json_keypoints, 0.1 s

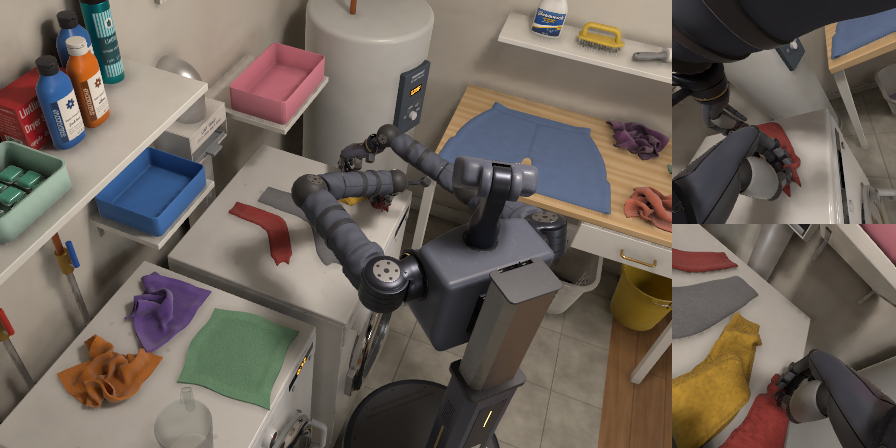R 727 0 872, 2 3 -100, 72 69 4, 0, tips 16 45 122, 21 58 125, 4 56 125, -13 54 122, -28 56 109. L 558 -51 872, 3 -1 -100, -97 24 -3, 0, tips 16 -45 121, 21 -58 125, 4 -55 124, -13 -54 122, -28 -56 109. Base. Camera -680 726 2224, 63 -31 -71, -39 -92 6
{"right": {"points": [724.3, -2.9, 992.3, 719.9, -6.7, 872.1, 734.3, 7.2, 872.8], "thumb": [16.2, 44.8, 121.7], "index": [21.0, 58.2, 125.0], "middle": [4.1, 56.4, 124.6], "ring": [-12.5, 54.3, 121.9], "little": [-27.9, 56.3, 109.4]}, "left": {"points": [554.0, -50.1, 992.4, 548.2, -48.6, 872.1, 567.7, -53.3, 872.8], "thumb": [15.8, -44.5, 121.2], "index": [21.3, -57.6, 124.9], "middle": [3.9, -55.4, 123.8], "ring": [-12.9, -54.3, 121.7], "little": [-27.8, -55.9, 109.2]}, "base": [0.0, 0.0, 0.000]}

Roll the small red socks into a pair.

{"right": {"points": [725.3, -5.7, 1011.4, 721.0, -9.3, 891.1, 735.4, 4.5, 891.8], "thumb": [17.2, 53.3, 118.6], "index": [20.7, 50.4, 122.3], "middle": [4.2, 54.3, 123.9], "ring": [-12.5, 54.1, 121.9], "little": [-27.9, 55.5, 109.4]}, "left": {"points": [554.5, -53.8, 1011.8, 548.7, -52.3, 891.6, 568.2, -57.0, 892.2], "thumb": [16.2, -51.8, 118.1], "index": [21.0, -50.1, 122.6], "middle": [3.9, -54.3, 123.4], "ring": [-12.9, -54.2, 121.7], "little": [-27.7, -55.8, 109.2]}}
